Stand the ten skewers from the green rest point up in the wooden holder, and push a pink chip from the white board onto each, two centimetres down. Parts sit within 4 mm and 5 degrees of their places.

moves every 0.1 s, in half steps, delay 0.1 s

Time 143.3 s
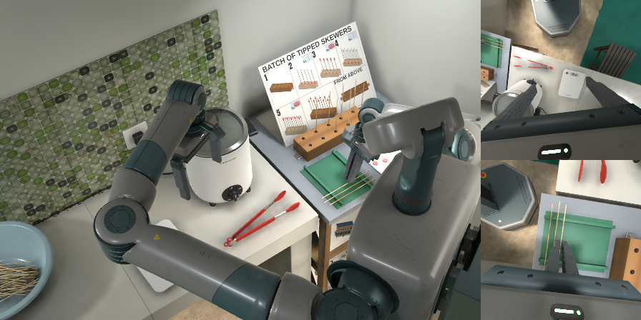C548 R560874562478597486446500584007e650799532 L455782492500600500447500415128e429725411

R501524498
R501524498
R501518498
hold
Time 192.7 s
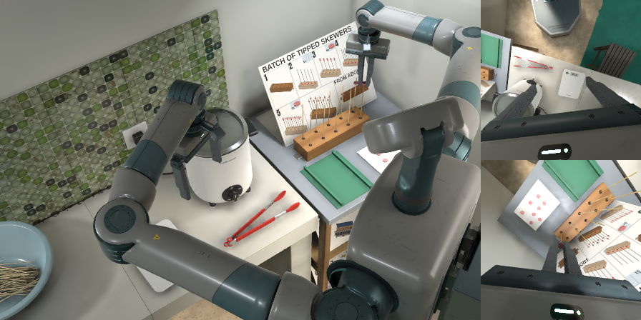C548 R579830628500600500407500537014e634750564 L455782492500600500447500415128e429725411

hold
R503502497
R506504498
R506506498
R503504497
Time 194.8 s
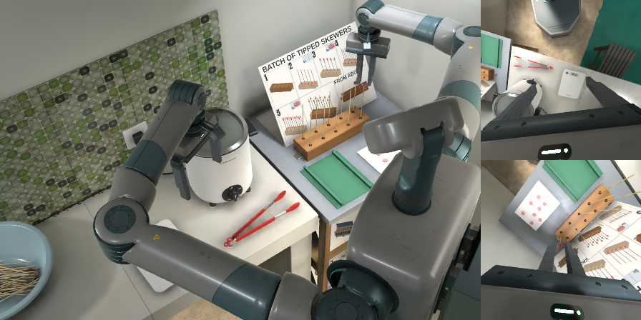C548 R579828628500600500407500537023e635750564 L455782492500600500447500415128e429725411

R501498496502500499488
hold
hold
R501496498
hold
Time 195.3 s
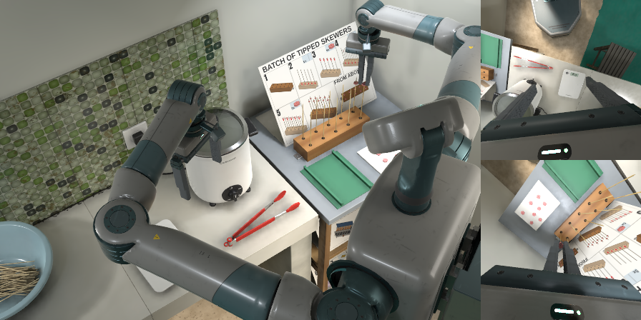C548 R579828628501600500407500537011e635749564 L455782492500600500447500415128e429725411

R502500501
R505504505
R505512505
R502518501e490512503
R501520498
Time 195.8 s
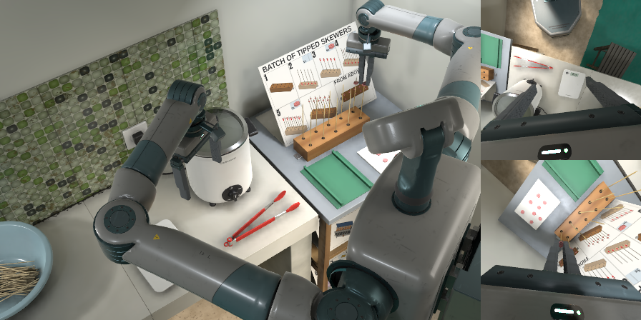C548 R579829629500600500407500537011e634750564 L455782492500600500447500415128e429725411

R501518496
R501524496
R501528496
R501530498498500501500
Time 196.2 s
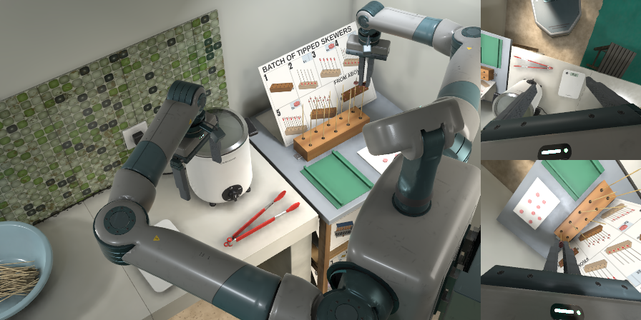C548 R579831629500600501407500537011e634751564 L455782491500600500447500415128e429725411

R501530496
R501528496
hold
hold
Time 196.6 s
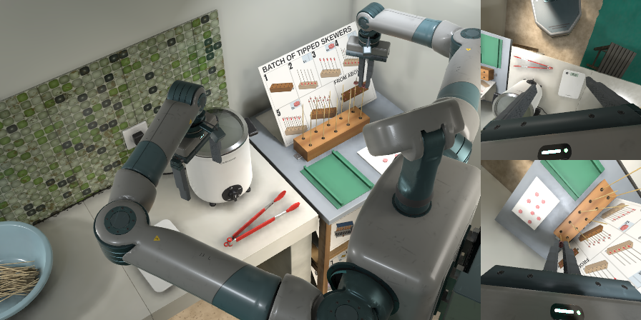C548 R579833629500600501407499537011e633752565 L455782492500600500447500415128e429725412

hold
hold
hold
hold
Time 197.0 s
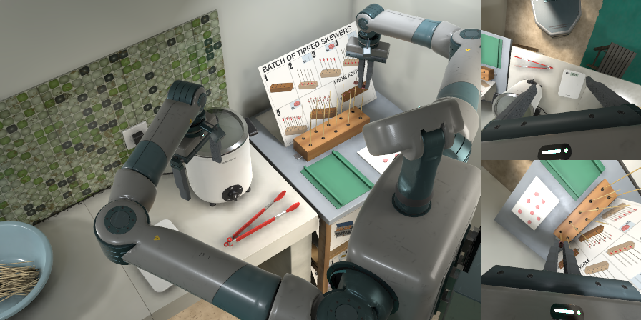C548 R579834629500600500407500537011e633752565 L455782492500600500447500415128e429725412

R500514494
R500516494
hold
hold
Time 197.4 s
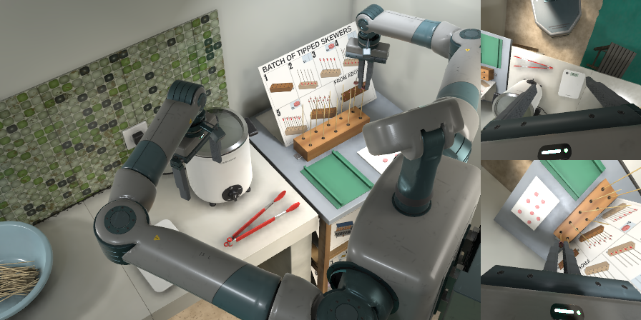C548 R579834629500600500407500537011e633752565 L455782492500600500447500415128e429725411

hold
hold
hold
hold
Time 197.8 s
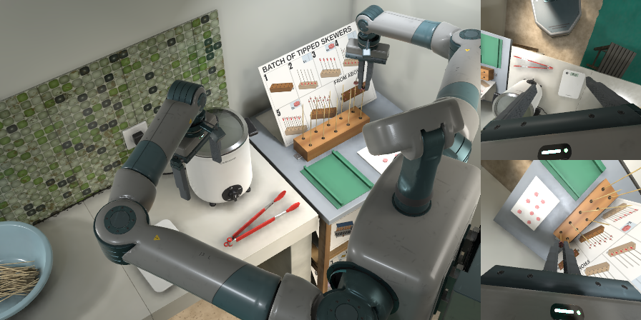C548 R579835629500600500407500537011e633752565 L455782492500600500447500415128e429725411

R502510493
hold
R503510495
R501510496
hold
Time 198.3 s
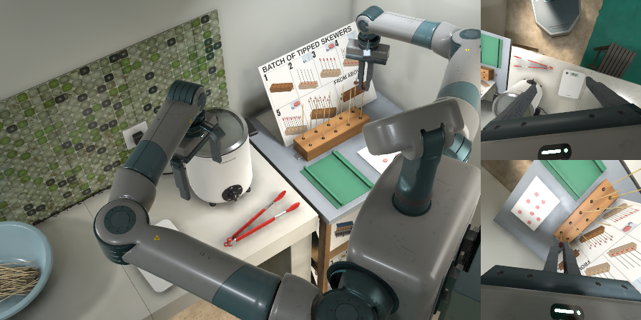C548 R579835629500600500407500537011e633752564 L455782492500600500447500415128e429725411

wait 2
R501456496
R503414495
R512410491502496501500
R526450480502490501500
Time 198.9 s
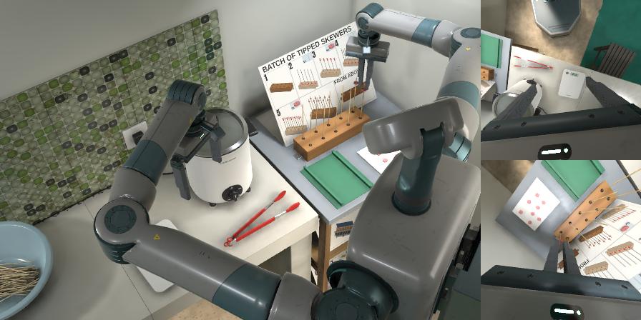C548 R579830629500600500407500537011e634750564 L455782492500600500447500415128e429725411

R541500468501478502500
R553532460501468502500
R560564454501460502500
R561586450501454502512
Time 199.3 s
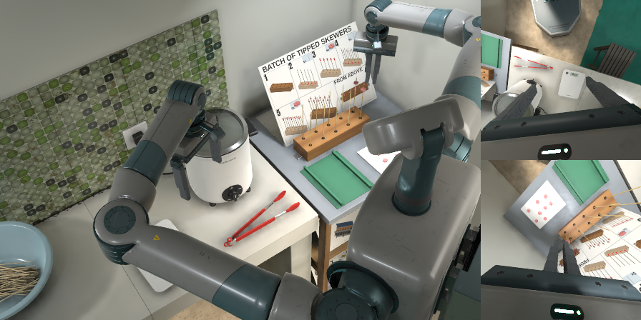C548 R585826625499600501404499527011e640739562 L455782492500600500447500415128e429725411

R551608451500452500500
R542622455499450498500
R534632459499452498500
R531632462499454498500
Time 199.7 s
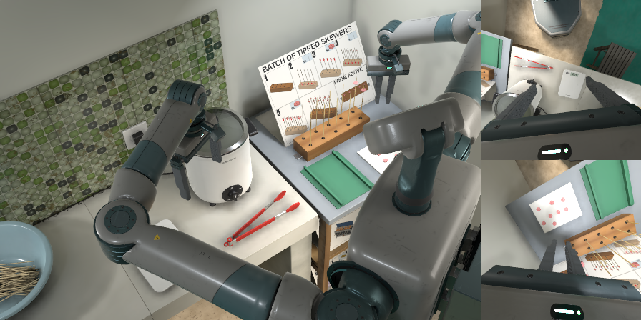C548 R594844617499600501400499499023e643734560 L455782492500600500447500415128e429725411

R528622465500458500500
R525604470499462498500
R521578478501472498500
R512552482502480499500
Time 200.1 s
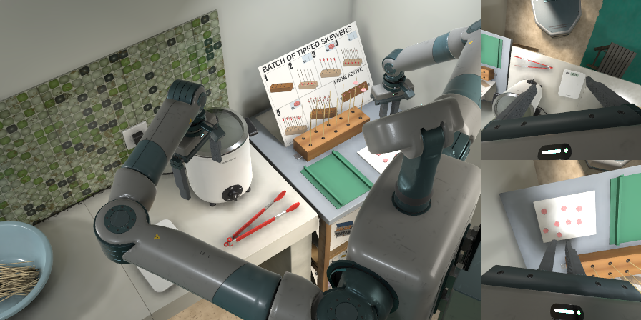C548 R599866612499600500404499472023e641743561 L455782492500600500447500415128e429725411

R508526490
hold
R501500498
R501498498500500500500
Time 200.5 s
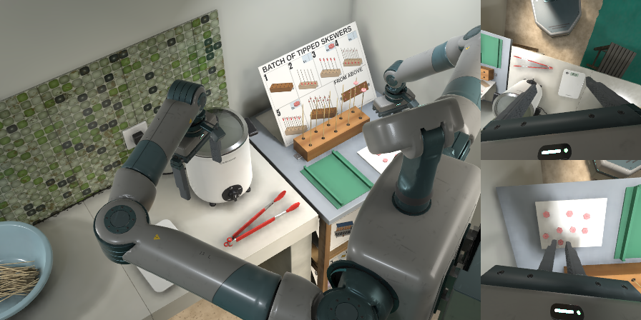C548 R600873610500600500407500464023e641747561 L455782492500600500447500415128e429725411

hold
hold
R499496498
hold
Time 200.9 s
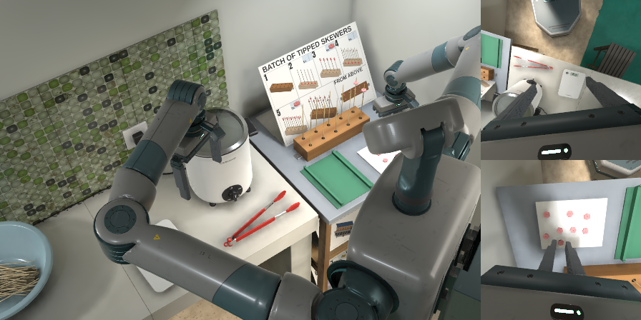C548 R601874610500600500407500464023e641747561 L455782492500600500447500415128e429725411

hold
hold
hold
hold
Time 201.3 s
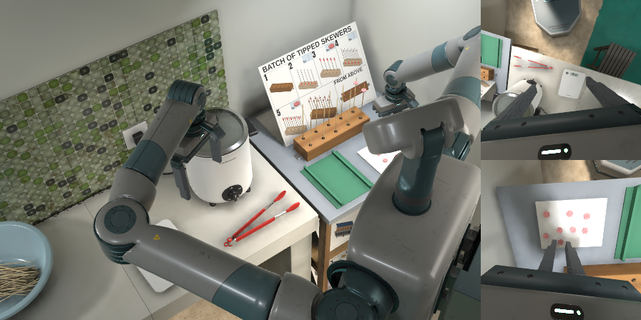C548 R600873610500600500407500464023e641747561 L455782492500600500447500415128e429725411

hold
hold
hold
hold
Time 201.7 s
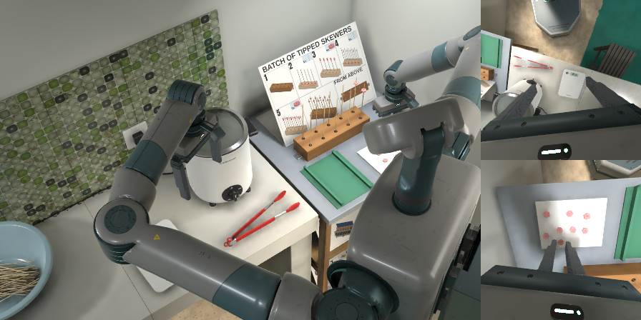C548 R600873610500600500407500464023e641747561 L455782492500600500447500415128e429725411

hold
hold
hold
hold
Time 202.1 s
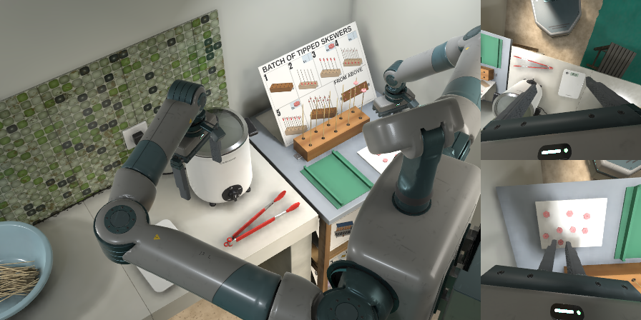C548 R600873610500600500407500464023e641747561 L455782492500600500447500415128e429725411

hold
hold
hold
hold
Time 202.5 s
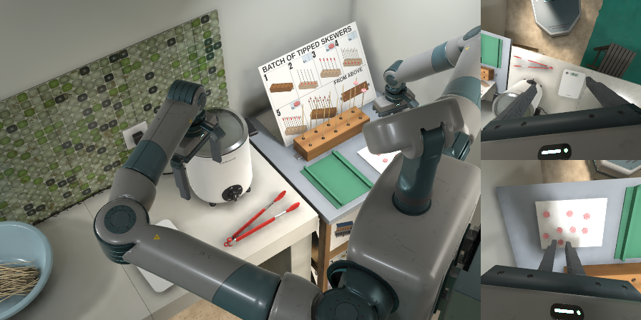C548 R600873610500600500407500464023e641747561 L455782492500600500447500415128e429725411

hold
hold
hold
hold
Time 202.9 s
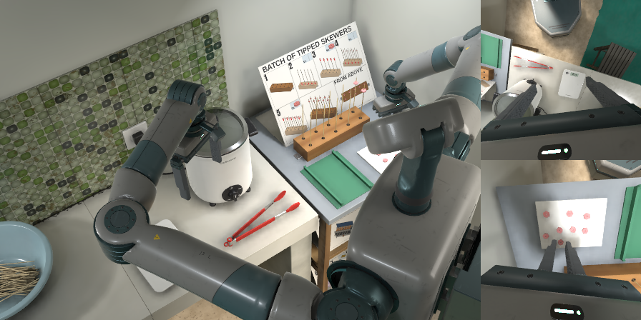C548 R600873610500600500407500464023e641747561 L455782492500600500447500415128e429725411

hold
hold
hold
hold
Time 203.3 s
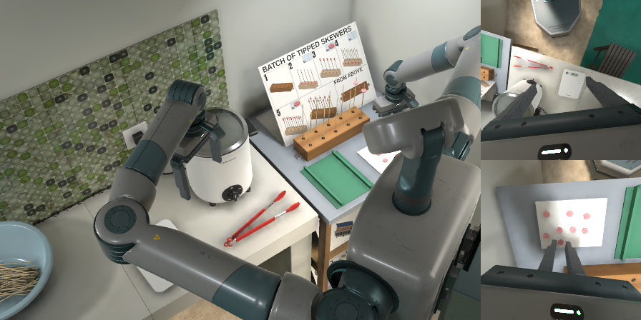C548 R600873610500600500407500464023e641747561 L455782492500600500447500415128e429725411

hold
hold
R501506498500508500500
R501514498500516500500
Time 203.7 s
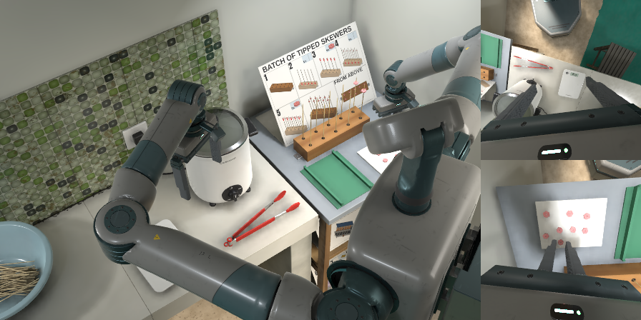C548 R600874610500600500407500464023e641747561 L455782492500600500447500415128e429725411

R499522498500520500500
R499526498500518500500
R499524498
R501518498
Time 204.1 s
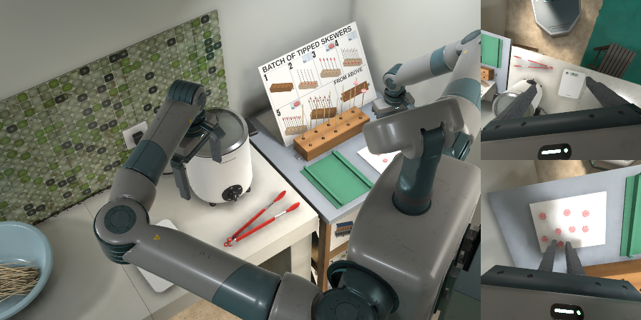C548 R600878610500600500403500474023e640751561 L455782492500600500447500415128e429725411

hold
R501502498
hold
R499498498502500499496
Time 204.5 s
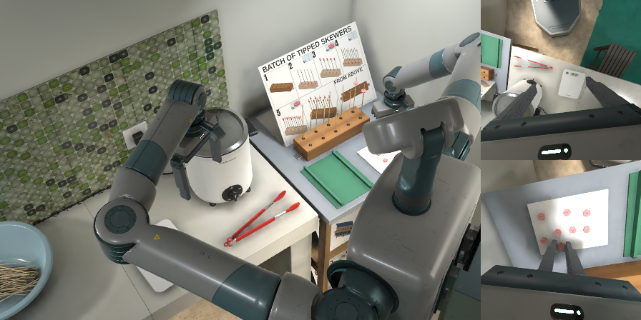C548 R601880610500600500403500475023e639753561 L455782492500600500447500415128e429725411

hold
R499496498500500500496
R501496498500500500496
R501496498500500500496
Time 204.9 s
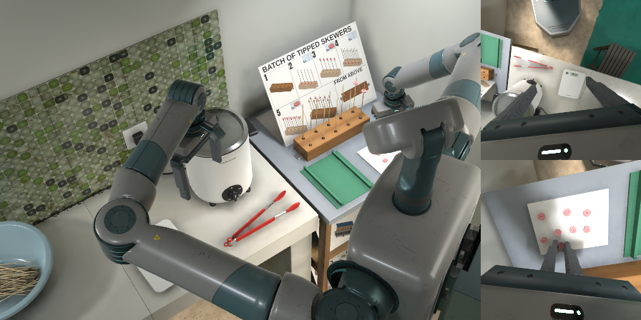C548 R600880610500600500403500475016e639753561 L455782492500600500447500415128e429725411

R501496498500500500496
hold
R499498498500500500496
R499498498500500500505
hold
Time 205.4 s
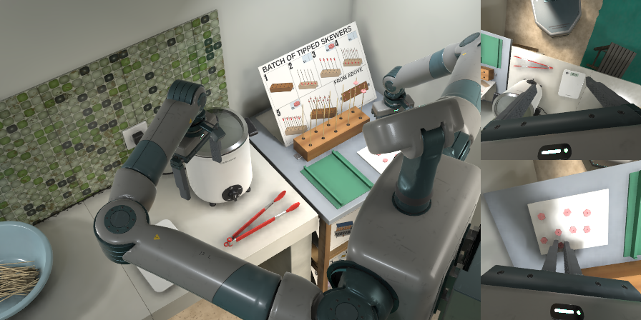C548 R600880610500600500403500475015e639753561 L455782492500600500447500415128e429725411

hold
hold
hold
hold
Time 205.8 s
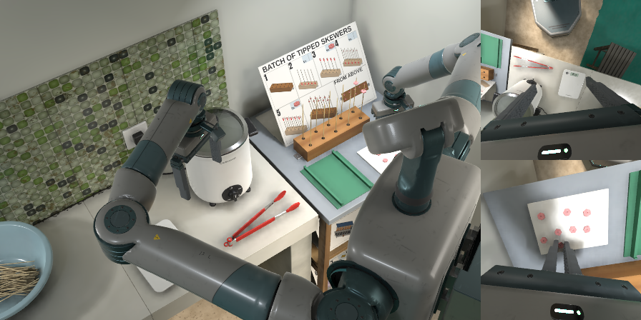C548 R600880610500600500403500475014e639753561 L455782492500600500447500415128e429725411

hold
hold
hold
hold
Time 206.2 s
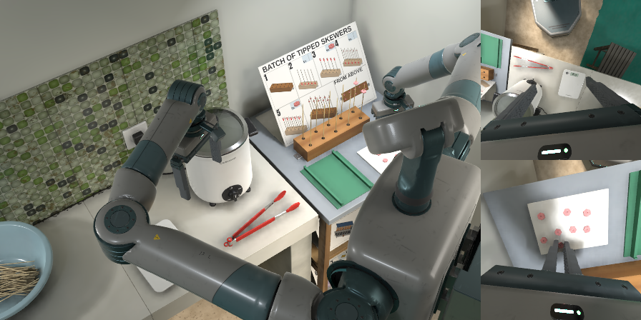C548 R600880610500600500403500475014e639753561 L455782492500600500447500415128e429725411

hold
hold
hold
hold
